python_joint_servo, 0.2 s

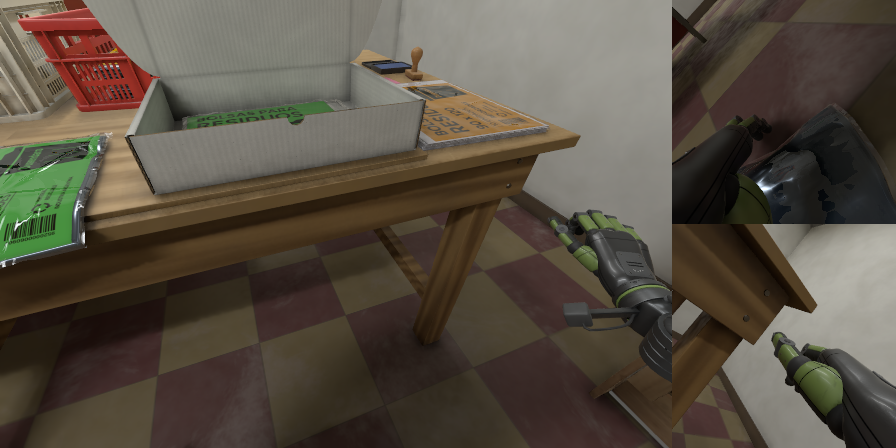R joints 46 79 -63 121 -18 -41 98, 545 -339 612, 74 0 -68, 68 0 74, 0, tips 64 96 80, 23 80 105, 4 84 111, -13 78 106, -31 68 91. L joints -21 17 14 42 -48 18 63, 136 430 22, -3 0 -100, -97 -23 3, 96, tips 15 36 106, 21 -130 107, 4 -130 108, -12 -131 104, -31 -125 83. Torso joints 11. Base. Head 10 40. Camera 102 14 990, 76 13 -64, 17 -99 0
right.servo_j([0.804, 1.381, -1.096, 2.105, -0.311, -0.711, 1.717])
right.gripper.move(0.000)
right.move_thumb(0.064, 0.096, 0.080)
right.move_index(0.023, 0.080, 0.105)
right.move_middle(0.004, 0.084, 0.111)
right.move_ring(-0.013, 0.078, 0.106)
right.move_little(-0.031, 0.068, 0.091)
left.servo_j([-0.367, 0.288, 0.243, 0.726, -0.835, 0.310, 1.095])
left.gripper.move(0.096)
left.move_thumb(0.015, 0.036, 0.106)
left.move_index(0.021, -0.130, 0.107)
left.move_middle(0.004, -0.130, 0.108)
left.move_ring(-0.012, -0.131, 0.104)
left.move_little(-0.031, -0.125, 0.083)
torso.move(0.011)
base.move(0.000, 0.000, 0.000)
head.move(0.173, 0.698)

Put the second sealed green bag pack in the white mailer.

right.move_thumb(0.064, 0.096, 0.079)
left.servo_j([-0.305, 0.265, 0.316, 0.610, -0.821, 0.365, 0.997])
